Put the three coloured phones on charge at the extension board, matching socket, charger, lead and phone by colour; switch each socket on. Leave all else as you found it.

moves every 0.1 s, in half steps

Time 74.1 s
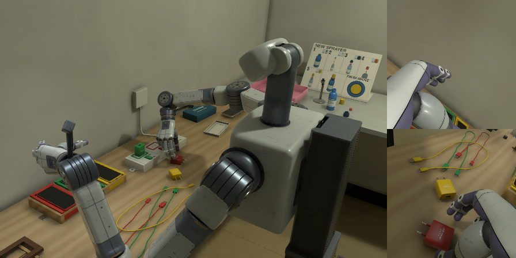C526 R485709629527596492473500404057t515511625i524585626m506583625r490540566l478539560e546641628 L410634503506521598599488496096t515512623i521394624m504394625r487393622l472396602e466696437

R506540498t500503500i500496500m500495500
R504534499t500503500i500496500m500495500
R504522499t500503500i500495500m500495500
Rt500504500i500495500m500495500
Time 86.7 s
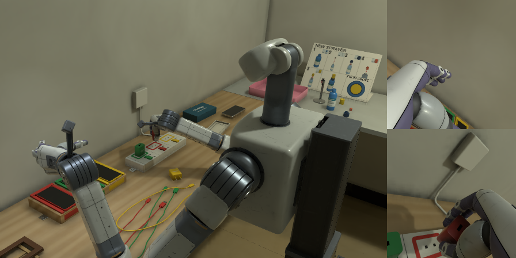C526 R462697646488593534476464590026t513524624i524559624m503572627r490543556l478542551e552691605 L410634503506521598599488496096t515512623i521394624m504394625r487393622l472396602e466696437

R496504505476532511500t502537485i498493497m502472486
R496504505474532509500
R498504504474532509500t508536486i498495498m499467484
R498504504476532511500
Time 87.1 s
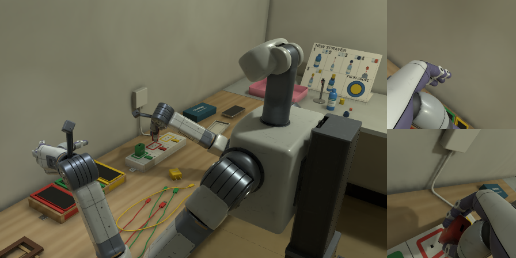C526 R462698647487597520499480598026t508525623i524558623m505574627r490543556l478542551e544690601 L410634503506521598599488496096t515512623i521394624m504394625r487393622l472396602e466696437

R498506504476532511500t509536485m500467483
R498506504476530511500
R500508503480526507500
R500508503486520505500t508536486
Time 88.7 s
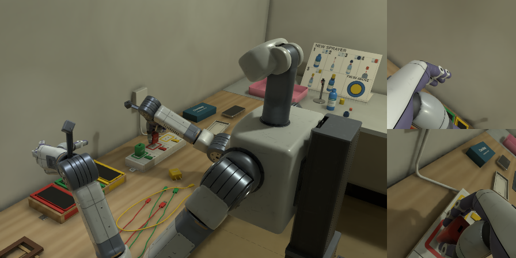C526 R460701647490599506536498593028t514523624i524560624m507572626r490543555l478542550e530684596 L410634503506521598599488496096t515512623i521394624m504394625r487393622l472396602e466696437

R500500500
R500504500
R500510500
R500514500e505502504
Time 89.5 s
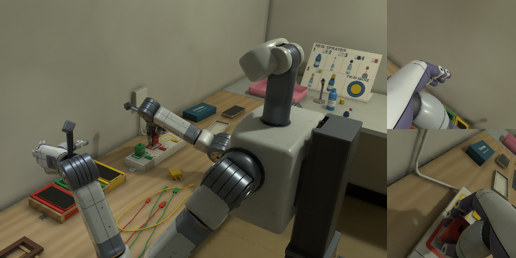C526 R460702647490599507536497593027t513524624i523560624m504572626r490543556l478542551e530684596 L410634503506521598599488496096t515512623i521394624m504394625r487393622l472396602e466696437

Rt507538484m501468483
Rm505468483
R500512500499498498500m501469485
R498518501498492497500
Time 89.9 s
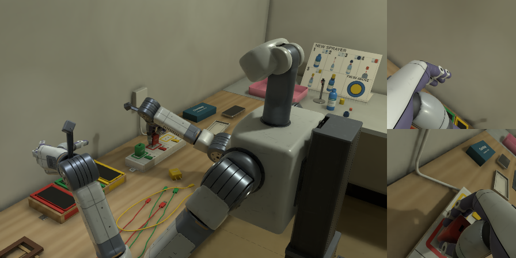C526 R460702647491599506535497594026t514525624i523560624m503572626r490543556l478542551e530684596 L410634503506521598599488496096t515512623i521394624m504394625r487393622l472396602e466696437

R500526503495490496500m502468483
R501532502495492496500
R501538502495494496500
R500544500t504537484i498488494m503475491
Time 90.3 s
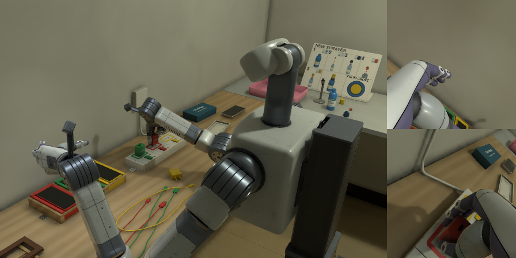C526 R460703647491600504529498596026t516525624i523560624m503572625r490543556l478542551e531684597 L411634502506520598599488496096t515512623i521394624m504394625r487393622l472396602e466696437

R502544499498500497500
R502532499
hold
hold
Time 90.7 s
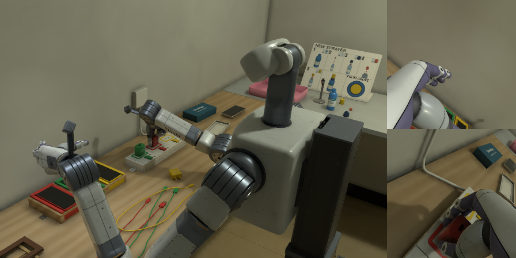C526 R460705647492600505529498596026t515525623i524559623m505573625r490543556l478542551e531685596 L411633502506520598599488496096t515512623i521394624m504394625r487393622l472396602e466696437

R501534502496500501500
R503538500497500502500
R503544500497500502500
R501548502
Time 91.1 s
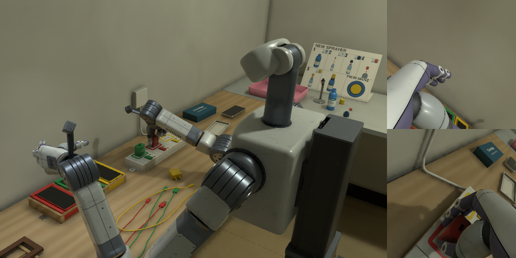C526 R460706647490599504529499596026t515525623i524559623m506573625r490543556l478542551e532686596 L411633502506520598599488496096t515512623i521394624m504394625r487393622l472396602e466696437

hold
hold
hold
R500526500497500500500t503529490i498492497m500480494
R500514500t501510498i499497499m500493499
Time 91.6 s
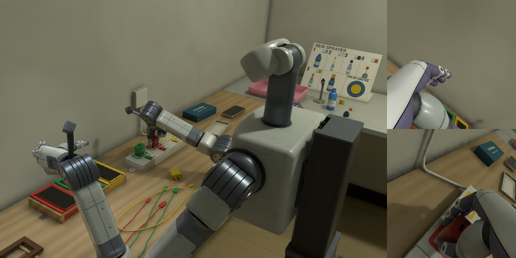C526 R460706647489599505529499596026t515525623i524559623m505573625r490543556l478542551e533686596 L411633502506520598599488496096t515512623i521394624m504394625r487393622l472396602e466696437

R500508500500500500500t500499500i500501500m500501500
R500502500t500497500i500503500m501503500
R502494499t500496500i500505501m501504500
R504482499t500483500i500523502m501515499r500498503l500498504
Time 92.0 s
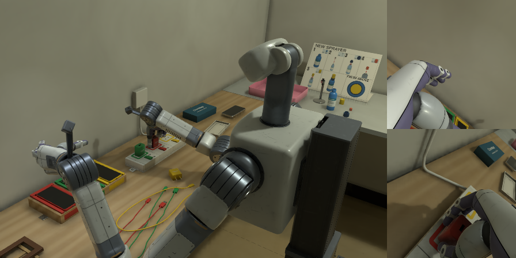C526 R460706647489599505529499596033t515522624i524562623m506576626r490543556l478542551e533686596 L410634503506521598599488496096t515512623i521394624m504394625r487393622l472396602e466696437

R504464499t500481500i500531501m500518499r500499503l500499503
R504452499t500487501i499527500m500510500r500498506l501498506
R502450499t500496500i499508500m500501500r500500504l500500503
R502462499i500498500m500497500r500500504l500500503
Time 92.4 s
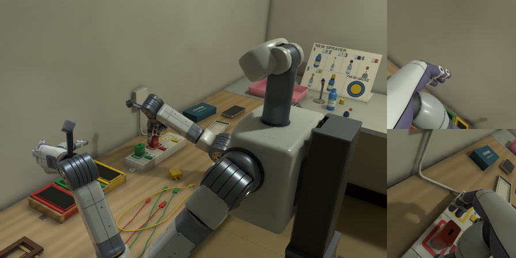C526 R461698647489599505529499596072t515504624i524593625m506591625r490541562l478540556e532684597 L410634503506521598599488496096t515512623i521394624m504394625r487393622l472396602e466696437

R502478499t500501500i500495501r500500502l500500502
Rr500500502
hold
Rr500499501l501500501
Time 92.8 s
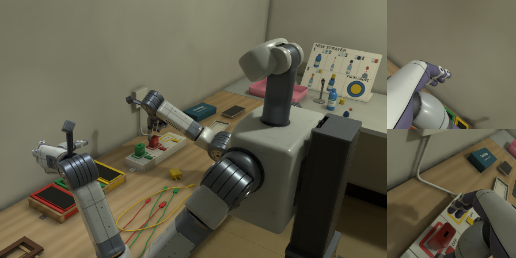C526 R461695646489599505529499596068t515505624i524588626m506589625r490541565l478540558e531683598 L410634503506521598599488496096t515512623i521394624m504394625r487393622l472396602e466696437

Rr500499501
R500496497502498499500r500499501
R504484495504492499500
R507476490508482501500
R510478483514474502500e538518514
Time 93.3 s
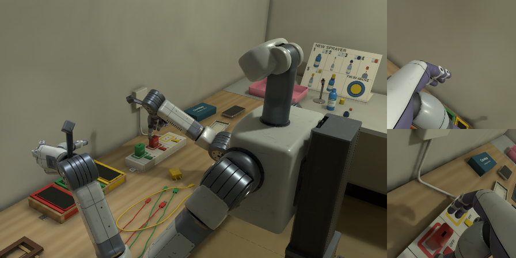C526 R462693646489599507524496597068t515505624i524588626m506589625r490540566l479540559e533684599 L410634503506521598599488496096t515512623i521394624m504394625r487393622l472396602e466696437

R513484478517468502500
R515490474516464505500
R515492474513462508500
R518494474512460509500
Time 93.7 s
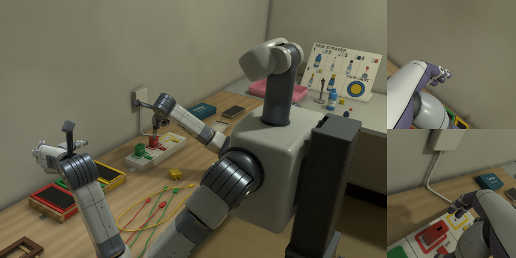C526 R464690641483598515501486599068t515505624i524588626m506589625r490540566l479540559e543689601 L410634503506521598599488496096t515512623i521394624m504394625r487393622l472396602e466696437

R518496474510460510500
R520500473508462511500
R518500474507462512500
R518502474504462512500
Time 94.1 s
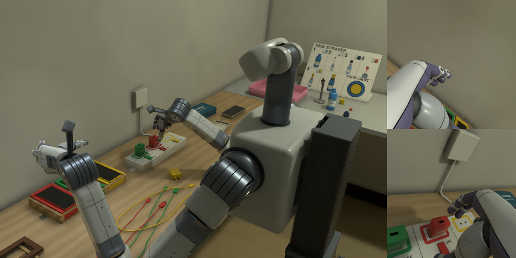C526 R467689636473595515477478595068t515505624i524588626m506589625r490540566l479540559e556695602 L410634503506521598599488496096t515512623i521394624m504394625r487393622l472396602e466696437

R519502476500460513500e574512512
R519504476497460512500e575508513
R519504476497460512500
R519504476496462511500
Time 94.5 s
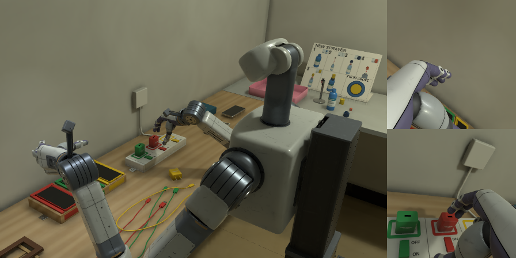C526 R470690630462592506454476585068t515505624i524588626m506589625r490540566l479540559e571697604 L410634503506521598599488496096t515512623i521394624m504394625r487393622l472396602e466696437

R519506476493460510500
R518506477492460509500
R516508478490462507500
R514508479489462506500
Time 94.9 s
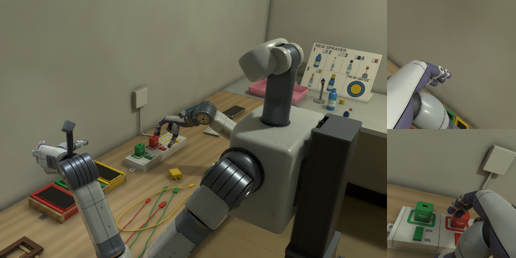C526 R474691625457590490434476571068t515505624i524588626m506589625r490540566l479540559e583695606 L410634503506521598599488496096t515512623i521394624m504394625r487393622l472396602e466696437

R514508479488460504500
R513508480490460503500
R513508480488460501500
R513510480487460500500
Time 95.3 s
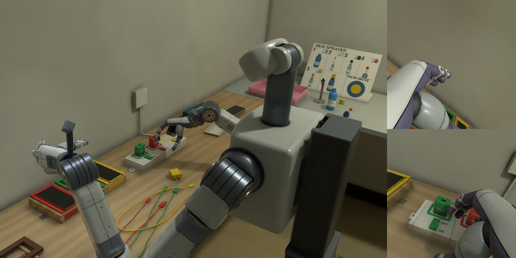C526 R476692620460588473418479553068t515505624i524588626m506589625r490540566l479540559e590691609 L410634503506521598599488496096t515512623i521394624m504394625r487393622l472396602e466696437

R512508479487460500500
R510510480489460498500
R510510480489460496500
R510512480491460494500
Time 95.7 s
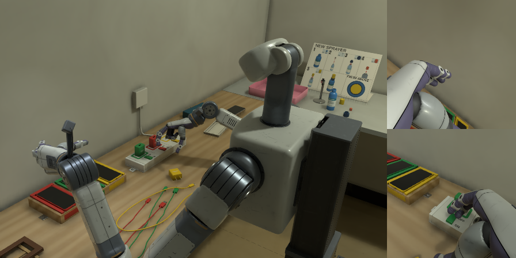C526 R479694616471585457406484530068t515505624i524588626m506589625r490540566l479540559e590688613 L410634503506521598599488496096t515512623i521394624m504394625r487393622l472396602e466696437

R509512478491460494500
R507512480492460493500
R507512482491460492500
R507514482493460490500
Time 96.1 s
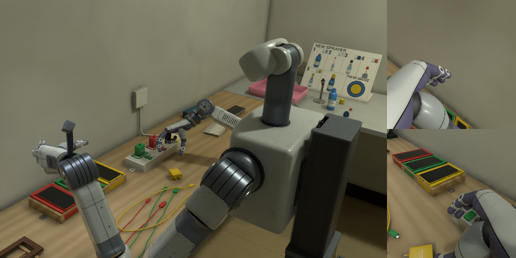C526 R481696611489584446401489504068t515505624i524588626m506589625r490540566l479540559e584686615 L410634503506521598599488496096t515512623i521394624m504394625r487393622l472396602e466696437

R506514481496460491500
R506516481497460490500
R504516482497462490500
R505518484497462490500
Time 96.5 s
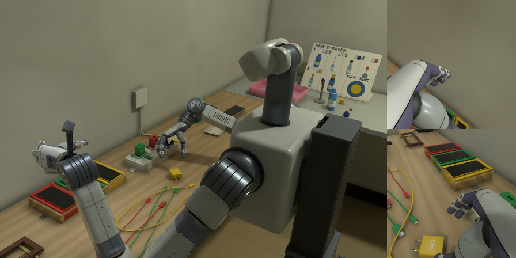C526 R483699607509582443403495477068t515505624i524588626m506589625r490540566l479540559e575684616 L410634503506521598599488496096t515512623i521394624m504394625r487393622l472396602e466696437

R504520485498466491500
R503520488501476494500
R503516490502486496500
R502508496
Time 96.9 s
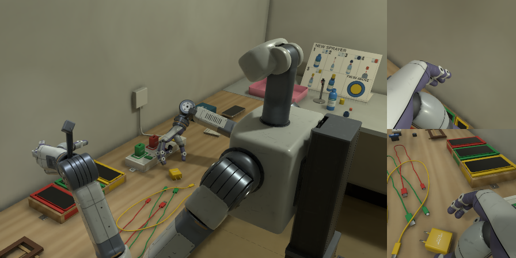C526 R484703605523581446408500460068t515505624i524588626m506589625r490540566l479540559e569684616 L410634503506521598599488496096t515512623i521394624m504394625r487393622l472396602e466696437

hold
hold
R502518493t500505500i500496500m500495500
R504536489
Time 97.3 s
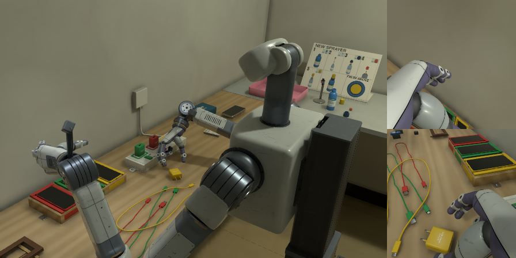C526 R485705604524581447408500460063t515508624i524586626m506586625r490540566l479540559e569684616 L410634503506521598599488496096t515512623i521394624m504394625r487393622l472396602e466696437

R506548485t500505500i500496500m500495500
R506544488498500501500t500505500i500495500m500495500
R506540488m500495500
R506532491t500504500i500495500m500495500
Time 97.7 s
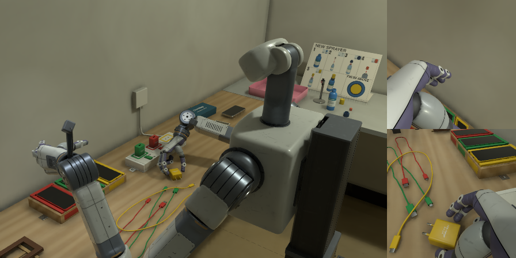C526 R486714602523581446409499460052t515513624i524581626m506580625r490540566l479540559e571687614 L410634503506521598599488496096t515512623i521394624m504394625r487393622l472396602e466696437

R502520493t500504500i500495500m500495500
Rt500504500i500495500m500495500
Rt500504500i500495500m500496500
Rt500504500i500494500m500496500
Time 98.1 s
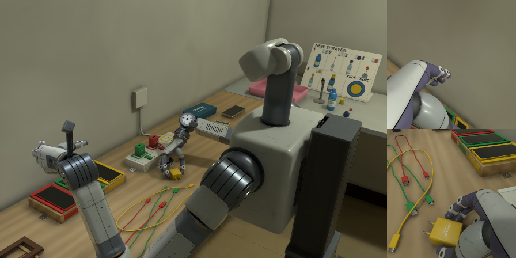C526 R486715601523581446409499460042t515518624i524574626m506575625r490540566l479540559e572688613 L410634503506521598599488496096t515512623i521394624m504394625r487393622l472396602e466696437

Rt500504500i500494500m500495500
Rt500504500i500494500
Rt500499500i500499500m500496500
Rm500495500
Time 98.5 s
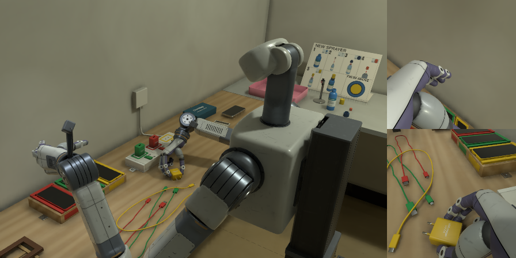C526 R486715601523581446409499460038t515518625i524571626m507572625r490540566l479540559e572688613 L410634503506521598599488496096t515512623i521394624m504394625r487393622l472396602e466696437

hold
Rt501509499i499494499m500498499
Rt502526494i498486497m499491497r500501498l500500498
Rt504540487i498480494m499484494r500500497
Rt503538486m499483493r500500497l500500497
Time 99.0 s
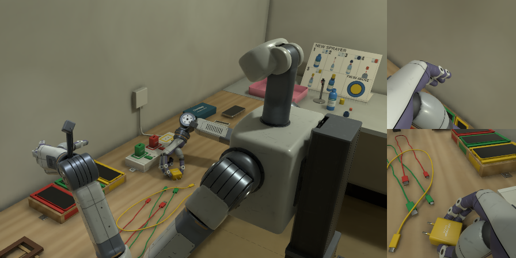C526 R486715601523581446409499460034t515521624i524570626m507570625r490541564l479540558e572688613 L410634503506521598599488496096t515512623i521394624m504394625r487393622l472396602e466696437

R500492503t504540484i497478492m499481492r500500497
R499476506503500500500r500500497l501501498
R498456514506498505500t504537486i497479493m499483493r500500497l501501498
R497444522515494514500t503529491i499483495m499487495r500500497l500501498
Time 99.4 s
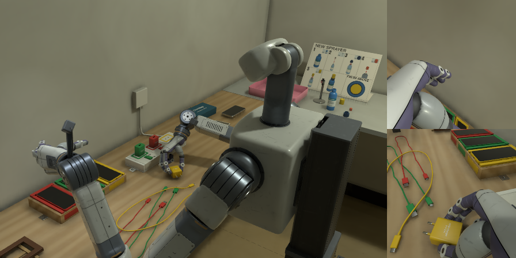C526 R486711602523582448409499459034t514521624i523570625m507570625r490540560l479540555e572687614 L410634503506521598599488496096t515512623i521394624m504394625r487393622l472396602e466696437

R495440534523492520500t503528491l500500498
R494444542528490524500i499484495r500501497l500500498
R493450550529490526500l500501498
R493456553529488526500
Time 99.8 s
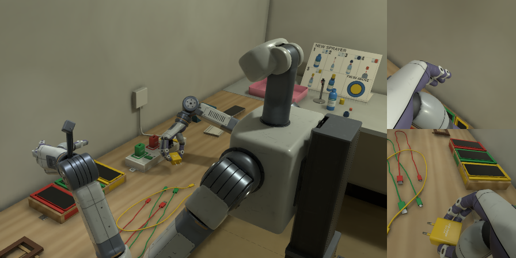C526 R484701611512592464412493453034t514521624i524569625m506570625r491541557l479541552e572682618 L410634503506521598599488496096t515512623i521394624m504394625r487393622l472396602e466696437

R493462553529488526500m499487496r499501499l500501499
R494468552529488526500
R494472555529490526500
R494476555529490526500t504529491r500502499
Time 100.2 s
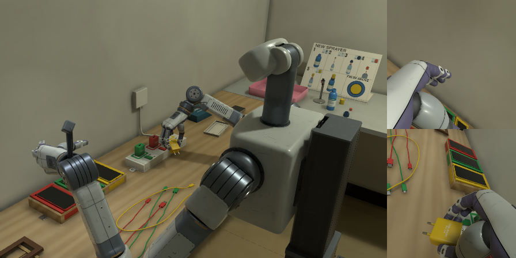C526 R483694622497599484418489444034t514521624i524569625m506570625r490542556l478542551e573678621 L410634503506521598599488496096t515512623i521394624m504394625r487393622l472396602e466696437

R494480555528490524500
R494482555529490526500
R494484555529490526500
R495486554529490526500
